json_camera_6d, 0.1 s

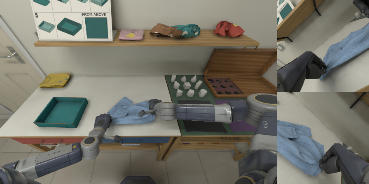R 81 125 678, -2 63 77, -18 -76 62, 0, tips 12 38 124, 17 48 125, 3 48 126, -13 47 122, -27 49 109. L -178 185 668, 0 33 94, 0 94 -33, 0, tips 14 -44 124, 22 -53 126, 3 -51 126, -12 -47 122, -28 -49 109. Base. Head 0 46. Camera 1445, 0 -70 -72
{"right": {"position": [0.081, 0.125, 0.678], "rotation": [-0.983, 0.129, -0.131, -0.183, -0.764, 0.619], "gripper": 0.000, "thumb": [0.012, 0.038, 0.124], "index": [0.017, 0.048, 0.125], "middle": [0.003, 0.048, 0.126], "ring": [-0.013, 0.047, 0.122], "little": [-0.027, 0.049, 0.109]}, "left": {"position": [-0.178, 0.185, 0.668], "rotation": [1.000, -0.002, 0.002, 0.003, 0.942, -0.335], "gripper": 0.000, "thumb": [0.014, -0.044, 0.124], "index": [0.022, -0.053, 0.126], "middle": [0.003, -0.051, 0.126], "ring": [-0.012, -0.047, 0.122], "little": [-0.028, -0.049, 0.109]}, "base": [0.000, 0.000, 0.000], "head": [-0.001, 0.799]}

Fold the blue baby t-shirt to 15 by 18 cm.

{"right": {"position": [0.081, 0.109, 0.669], "rotation": [-0.987, 0.114, -0.112, -0.158, -0.789, 0.594], "gripper": 0.000, "thumb": [0.017, 0.060, 0.116], "index": [0.019, 0.036, 0.120], "middle": [0.004, 0.042, 0.122], "ring": [-0.013, 0.047, 0.122], "little": [-0.027, 0.049, 0.109]}, "left": {"position": [-0.178, 0.166, 0.670], "rotation": [1.000, -0.002, 0.002, 0.002, 0.937, -0.350], "gripper": 0.000, "thumb": [0.022, -0.085, 0.098], "index": [0.018, -0.028, 0.113], "middle": [0.005, -0.037, 0.118], "ring": [-0.012, -0.047, 0.122], "little": [-0.028, -0.050, 0.109]}, "base": [0.000, 0.000, 0.000], "head": [-0.001, 0.797]}
